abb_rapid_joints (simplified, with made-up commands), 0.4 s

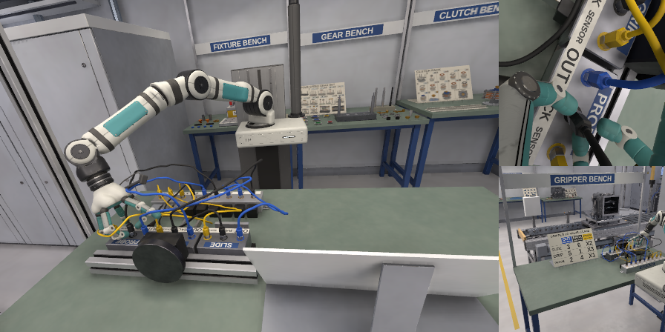R joints 38 63 50 28 73 -19, 687 -336 79, 22 41 -89, 88 -47 0, 28, tips 0 -20 133, 113 -36 129, 13 21 133, -13 16 132, -109 -36 133. Torso joints 659. Base. Camera 1152 86 473, -90 -14 -41, -10 99 -11
MoveAbsJ [37.5,63.5,50.0,28.3,73.4,-19.2], v10, fine, tool0;
g_MoveTo 27.8;
Set_thumb [0.0,-20.4,132.8];
Set_index [112.7,-36.4,128.7];
Set_middle [12.6,20.9,133.3];
Set_ring [-13.3,16.1,132.3];
Set_little [-108.9,-35.6,132.8];
Set_torso [658.8];
Set_base [0.0,0.0,0.0];

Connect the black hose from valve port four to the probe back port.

MoveAbsJ [38.0,64.2,48.7,28.3,74.4,-19.3], v20, fine, tool0;
g_MoveTo 26.0;
Set_thumb [0.0,-18.3,132.7];
Set_index [112.6,-36.3,128.8];
Set_middle [13.6,17.0,132.8];
Set_ring [-13.9,17.3,133.9];
Set_little [-112.8,-36.7,128.9];
